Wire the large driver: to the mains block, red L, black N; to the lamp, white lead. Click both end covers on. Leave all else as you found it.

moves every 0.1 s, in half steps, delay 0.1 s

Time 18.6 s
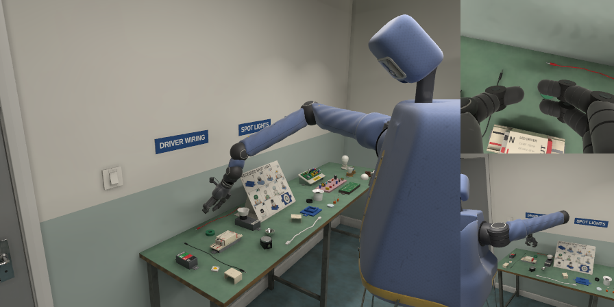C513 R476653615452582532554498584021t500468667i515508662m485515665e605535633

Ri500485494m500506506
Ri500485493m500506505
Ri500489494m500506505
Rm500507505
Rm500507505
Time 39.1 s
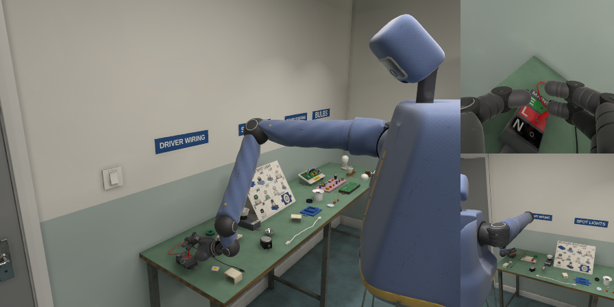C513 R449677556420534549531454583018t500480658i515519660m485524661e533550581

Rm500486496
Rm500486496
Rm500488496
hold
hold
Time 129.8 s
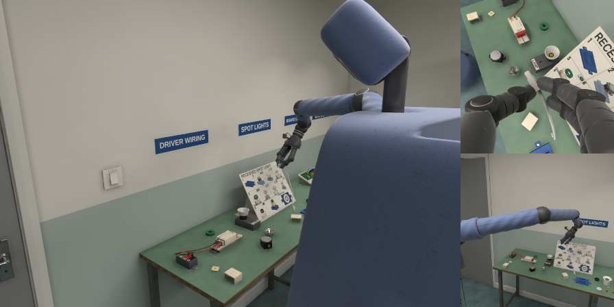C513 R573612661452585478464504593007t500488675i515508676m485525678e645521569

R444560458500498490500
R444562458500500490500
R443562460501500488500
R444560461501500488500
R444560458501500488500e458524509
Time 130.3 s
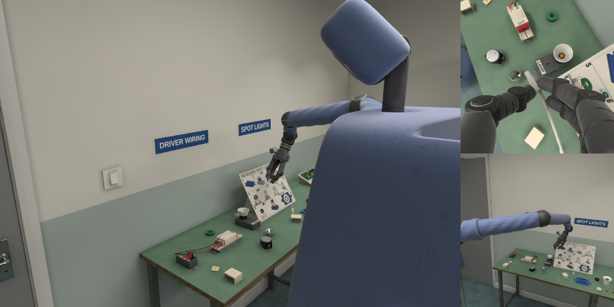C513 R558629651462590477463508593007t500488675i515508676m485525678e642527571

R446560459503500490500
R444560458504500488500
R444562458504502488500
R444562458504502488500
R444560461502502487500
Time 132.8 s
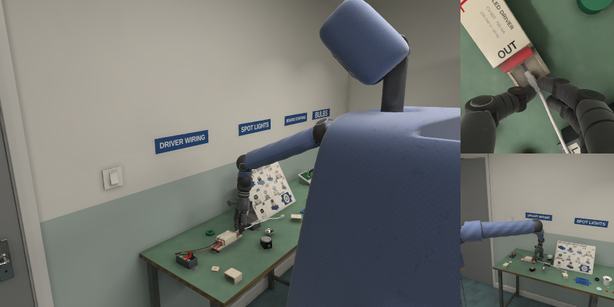C513 R513684617490599489479509597006t500488675i515508676m485525678e607550572

R491500486t500504501i500500501
R493502490500500500500t500506501
R493502490t500508500e483506500
Rt500508499i500494498e486504499
R495504494t500507498i500490496
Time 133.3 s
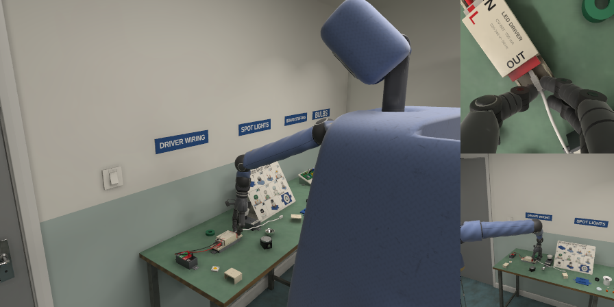C513 R512683614490599489480509597006t500491677i515513679m485526678e606550572

Rt500506496i500485494
hold
R498504496
R501500498503500500500t500499499i500494498
R504498501504500498500i500492497
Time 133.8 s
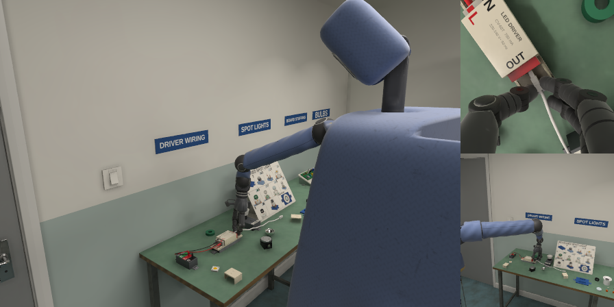C513 R512684614490599489480509598006t500490676i515512678m485526678e605550572

R506498505506500495500t500500498i500489495
R508496506509498492500t500503498i500487494e484508495
Rt500506497i500486493
R503496500t500510497
hold
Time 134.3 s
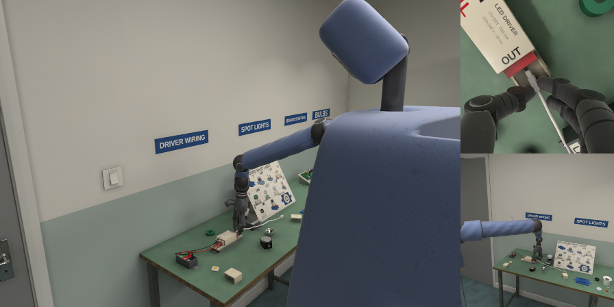C513 R513684616494600493479505598007t500487676i515508676m485525678e604550572

hold
hold
R496496495501494498500
R493496492500488500500
R492496491500488500500t500504499i500499500
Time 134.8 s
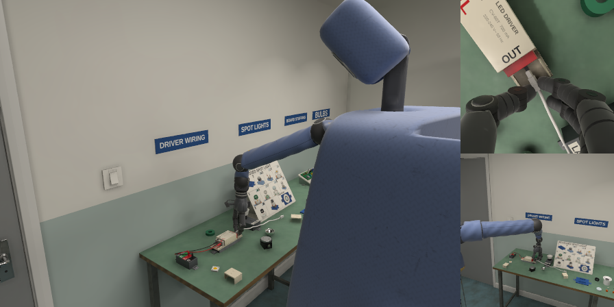C513 R513684616494600494478505597007t500488676i515509677m485525678e604550572

R496498492t500506498
R496498492t500508498i500497500
R496498492t500510497i500494499
R496498492502498501500t500510496i500491497
R494498491t500510495i500488495
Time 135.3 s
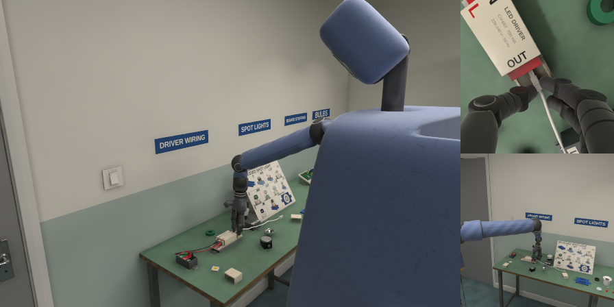C513 R511683614494600493473505596006t500490676i515512678m485526678e603549572

R495500494500500500500
hold
R495498494
Rt500499500i500493497
Rt500498500i500490496
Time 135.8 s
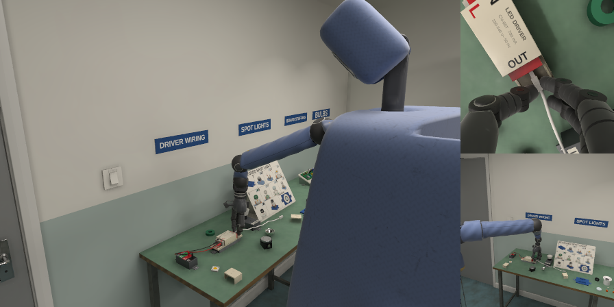C513 R511683614494600494473505596005t500491676i515512678m485526678e603549572

R498498496t500498500i500487494
R503496500t500500499i500484493
R506494502t500503498i500484492
R506492502t500508497i500485493
R504492501
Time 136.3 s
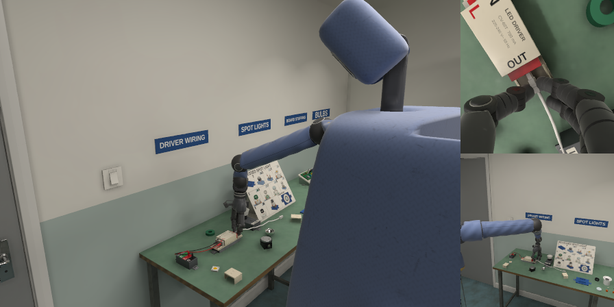C513 R511683615494600493472505596008t500485676i515507676m485525678e603549572

hold
hold
Rt500509498i500503501
Rt500512497i500504502
R497498498496496495500t500516495i500504502
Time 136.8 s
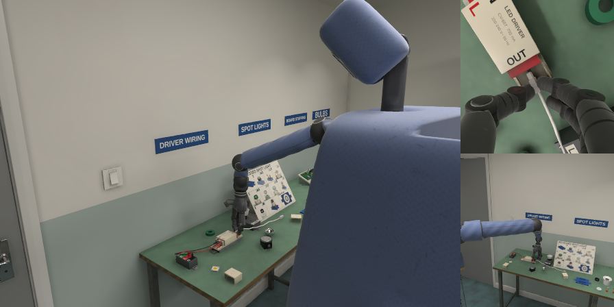C513 R512683615494600493472505596007t500488677i515510677m485525678e603549572

R494498498493494492500t500515494i500498500
R491496496495494494500i500491497
R494498495496496495500t500509495i500485495
R495500494
R493500492
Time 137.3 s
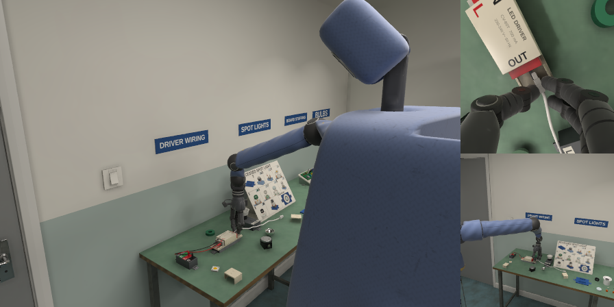C513 R511683615499599489469510595005t500493676i515514679m485526678e596549571

R494498491
R496498492
R496498495
hold
hold
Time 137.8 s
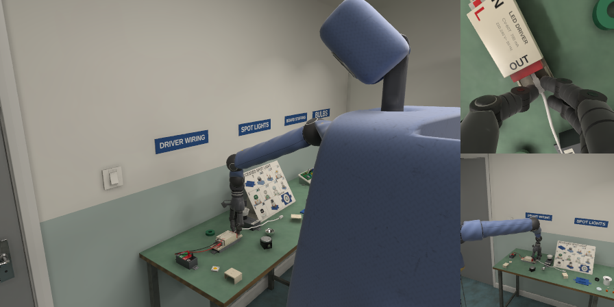C513 R510683614499599489469510595005t500492676i515513679m485526678e595549570

R501496498
R505496504
R506496505
hold
hold
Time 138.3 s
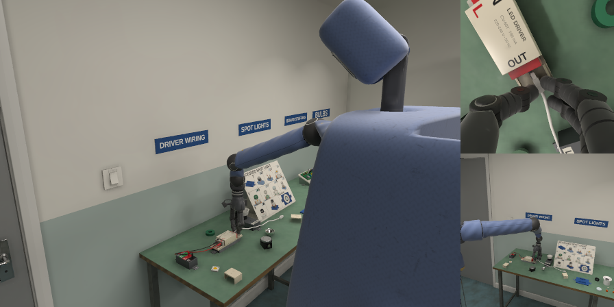C513 R511683615499599489469510594005t500492676i515513679m485526678e596549571

hold
hold
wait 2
R501496496
hold
hold
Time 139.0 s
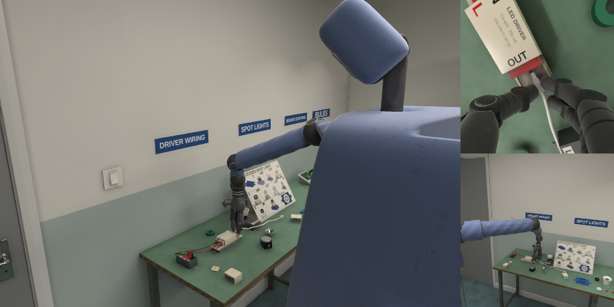C513 R511683615499599489469510594005t500492676i515513679m485526678e596549571

hold
R501492498502500504500
R504488498504502511500
R510488497508502519500e572498514
R512490494510502523500
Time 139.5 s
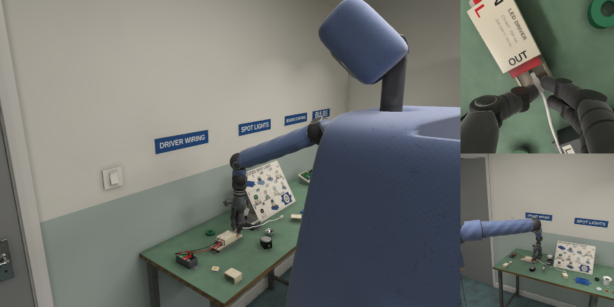C513 R512681615494599491469507595005t500492676i515513679m485526678e601549571

R509492494510500523500
R505492494507500520500
hold
R500496497
hold
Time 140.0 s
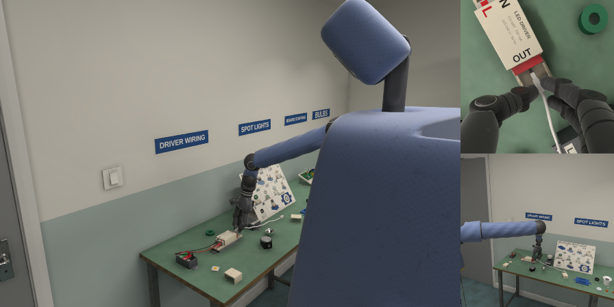C513 R513680614479598497469496595005t500492676i515513679m485526678e620549573

hold
hold
hold
hold
hold
R499504494503500500500
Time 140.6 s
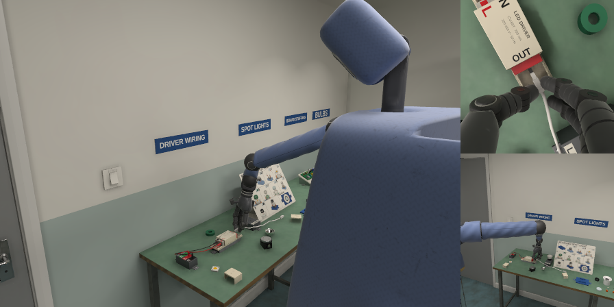C513 R513680615479598497469496595005t500492676i515513679m485526678e620549573

R498512493504498501500
R497512490504498501500
R496504492
R496500492
R496498492
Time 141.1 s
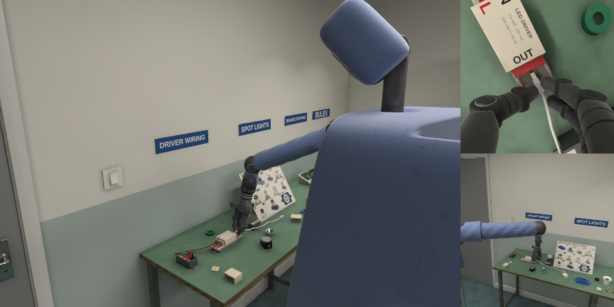C513 R512683614479598499468494595005t500492676i515513679m485526678e620551573

R496496492
R496496492
R496496492
R496496492
hold
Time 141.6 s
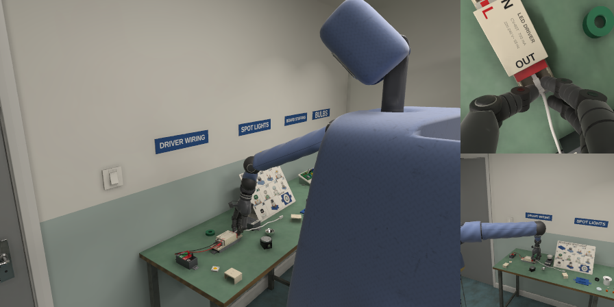C513 R511683613479598499468494595005t500492676i515513679m485526678e620551573

hold
R498498496
hold
hold
R496496492
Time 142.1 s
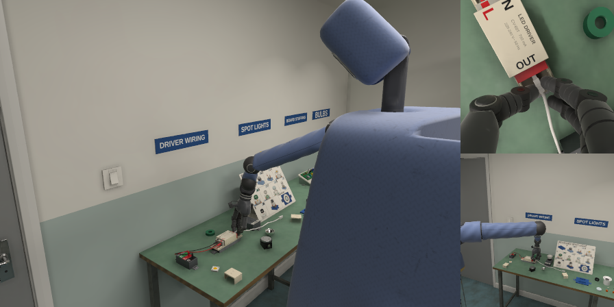C513 R511683612479598499468494595005t500492676i515513679m485526678e620551573

R493498490
R491498488
R490498487
R488498486
R486500485
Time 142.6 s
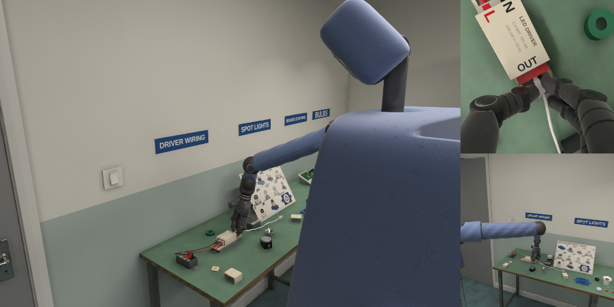C513 R511683612479598500469494595005t500493675i515514679m485526678e619551573

Rt500496501i500492496
R490498487t500492502i500487494
Rt500490503i500483492e487502500
Rt500490503i500480490
Rt500489503i500477489
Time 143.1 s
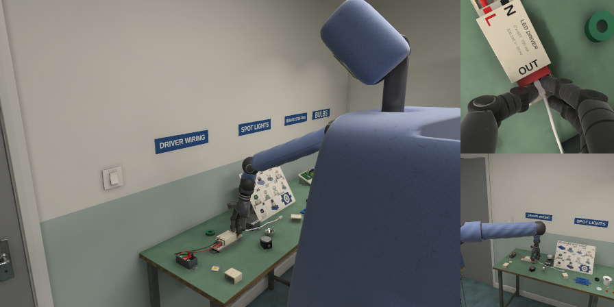C513 R510683611479598500469494595006t500491675i515513678m485527678e619551573

R492498487t500472503i500501497m500514496
R497498490t500462502i500535501m500509482
R500496493i500536501
R501498488m500499487
R501502486m500493496
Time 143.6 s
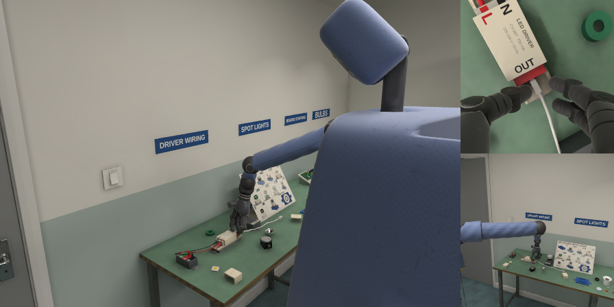C513 R510683613479598500468494595032t500479673i515534679m485533664e619550573

R499496494m500490499
R505490506501500498500m500488500
R512490511502492497500t500507498i500495498m500498499
R516492512502482494500t500522493i500483495m500494496
R517496510502474491500t500504492i500493489m500496500
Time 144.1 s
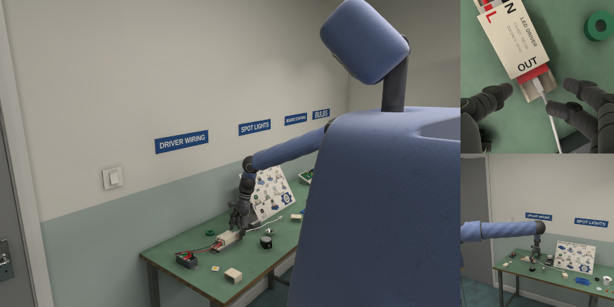C513 R511682612480598499466494594058t500453677i515546678m485522660e619550573

R514502508504470488500t500502489i500493484m500496501e456486499
R514506508505466486500t500502487i500497487
R516504509505466486500i500494493
R517504510504466488500t500506494i500492497
R517504510504468488500t500506499i500487499e462506497
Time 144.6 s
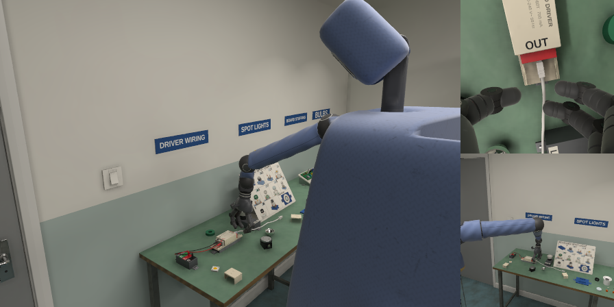C513 R516684616490599498441496580035t500468660i515531661m485519660e611545573

R514504508504470488500t500507500i500493499e467518498
R512504504506474489500i500495500
R504510498503484492500t500504500i500497500
R496514492t500504500
R494514488501498498500t500504500
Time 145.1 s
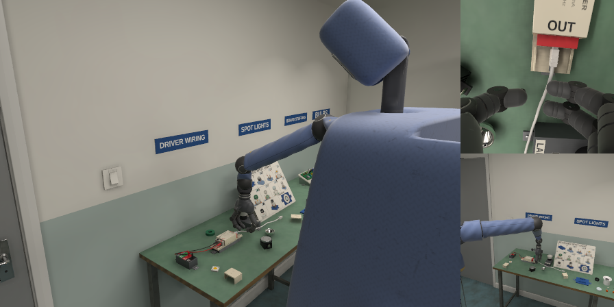C513 R519686618499600500422499563022t500476659i515521660m485519660e605546572

R491506486t500506497i500495498m500494498
R489500484t500512493i500490496m500488495
R489498484t500502499i500499500m500498499
R488496483t500497503i500504503m500505502
R486496482t500494504i500507504
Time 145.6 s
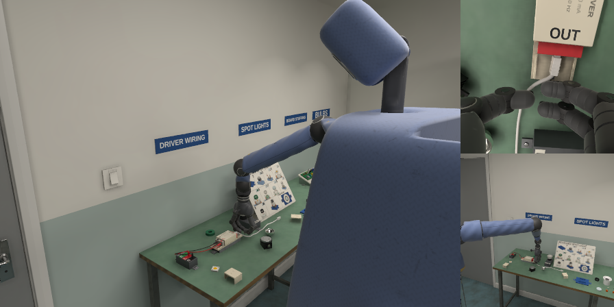C513 R518688617500600501422500563004t500486654i515513657m485511657e603547572

R485494484i500507504
R485494486i500508505
R487492488i500509505
R487490488i500509505
Ri500509505
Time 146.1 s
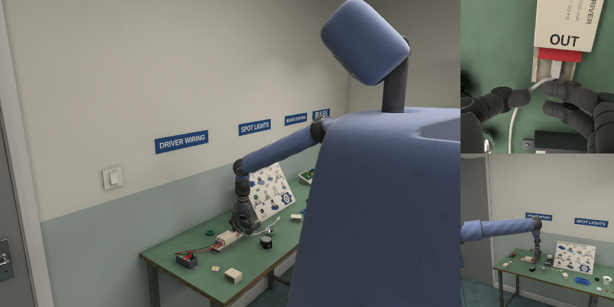C513 R517687615500600500422500563014t500480658i515515658m485519660e603547572

Ri500510504
Ri500510504
Ri500510504
Ri500510504
Ri500511504
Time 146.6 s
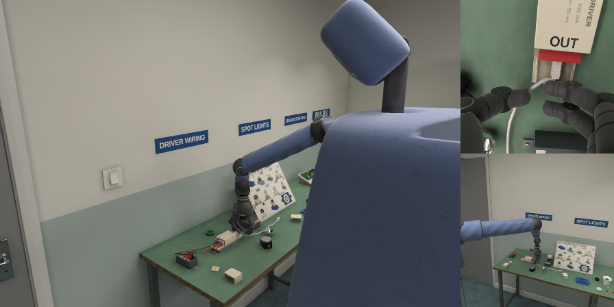C513 R517687615500600501422500563015t500480658i515517660m485519660e603547572

hold
Ri500511504
Ri500511504
hold
Ri500511504
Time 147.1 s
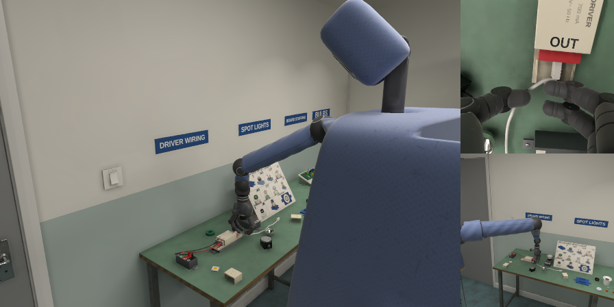C513 R517687615500600501422500563016t500480658i515518660m485519660e603547572

hold
hold
hold
Ri500511504
R489494492
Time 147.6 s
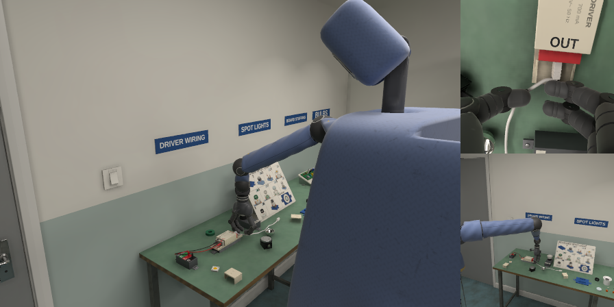C513 R517687615500600500422500563016t500480658i515518660m485519660e603547572

R497494498
R505492504
R505466504505498504500e516480502
R503434500509498504500i500508503
R512426504518496509500i500502501
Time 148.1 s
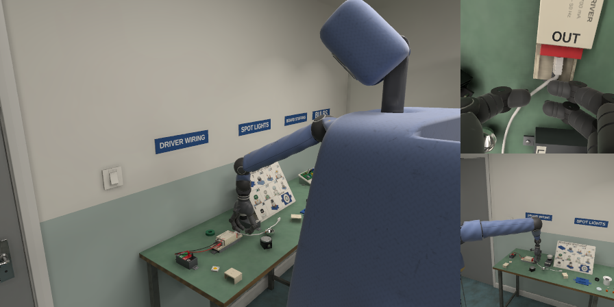C513 R518685616499600501421498562019t500480658i515525663m485519660e605545572

R531444516528494513500i500493497
R552466534532492514500i500491497e613506502
R567482550532492511500e617520498
R580492560528492509500e604518495
R581490566525492504500i500498499e586506492
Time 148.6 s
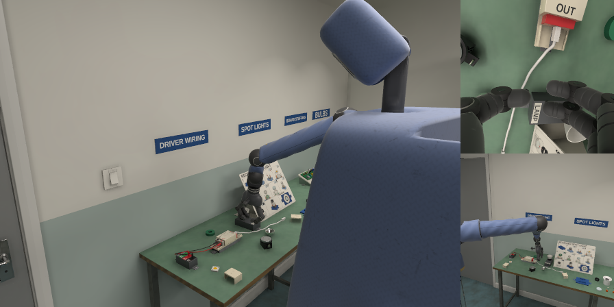C513 R528673624488596524419476554017t500480658i515520661m485519660e630540573

R584492565518490499500e569502492
R582490564511490496500
R581490568500492493500e545524494
R582494571491492488500
R579508572481490486500
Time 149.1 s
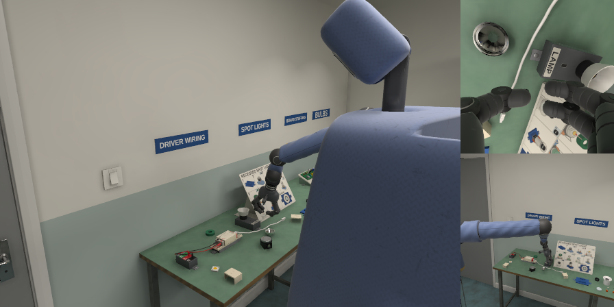C513 R550671643487593535415471543016t500480658i515519660m485519660e649541571

R566522572474490485500
R552534564472492487500
R538538553474494491500e395536514
R530538543477494490500e381548508
R525530536482496491500e381564505
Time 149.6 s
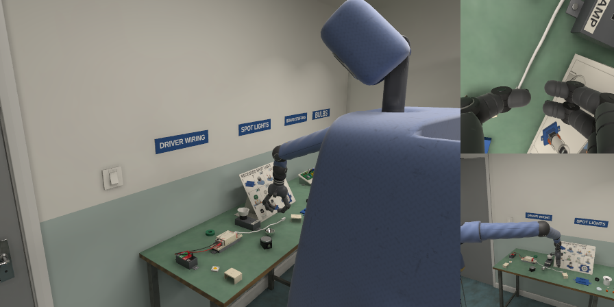C513 R566679661495599512409490540016t500480658i515519660m485519660e635547573

R521526528485496494500e384576498
R514514515491498496500e412560494
hold
hold
hold
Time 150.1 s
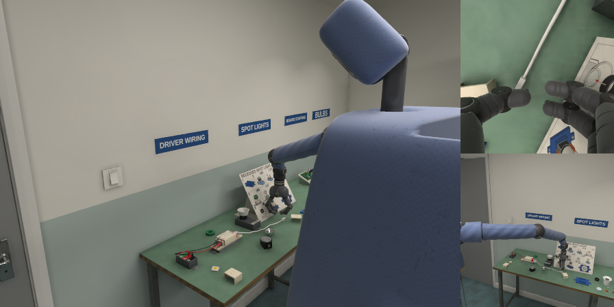C513 R571685668499600500408499538016t500480658i515519660m485519660e616557573

R499498494
hold
R499500494
hold
hold
